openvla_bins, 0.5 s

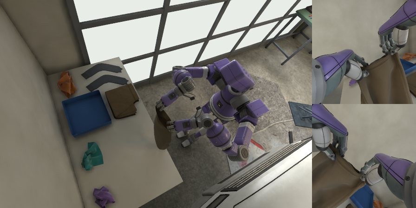R 31 22 1087, -49 43 76, -66 38 -64, 0, tips 17 47 121, 26 57 126, 3 53 124, -13 50 122. L 86 129 1074, -59 20 79, 79 -9 61, 0, tips 21 -44 123, 30 -57 126, 4 -54 124, -12 -51 121. Base. Camera 1469, 15 -46 -87

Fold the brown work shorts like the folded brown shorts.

128 128 128 128 128 128 0 128 128 128 128 128 128 128 128 128 128 128 128 128 128 128 128 128 128 0 128 128 128 128 128 128 128 128 128 128 128 128 125 151 128
